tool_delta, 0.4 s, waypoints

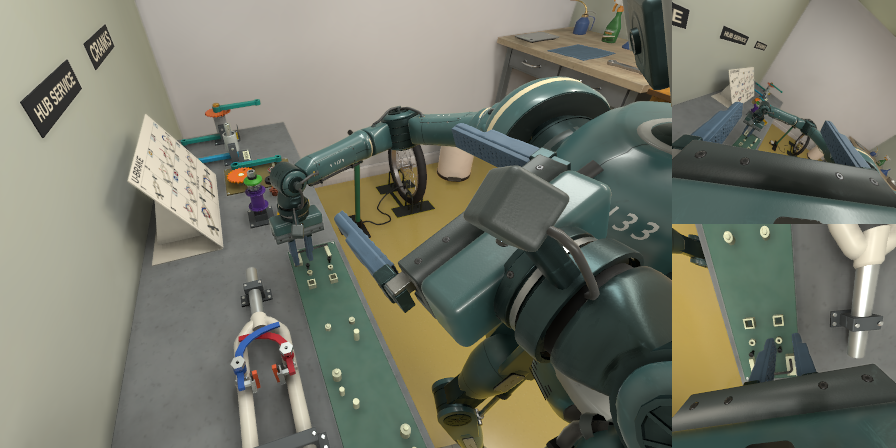R -111 602 614, 4 100 -9, -91 0 -41, 23. L 50 161 243, -43 7 90, 82 -38 42, 110. Base. Camera 1518, -3 63 77, 100 5 0

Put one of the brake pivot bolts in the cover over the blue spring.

R455478528501489476500 B500500500
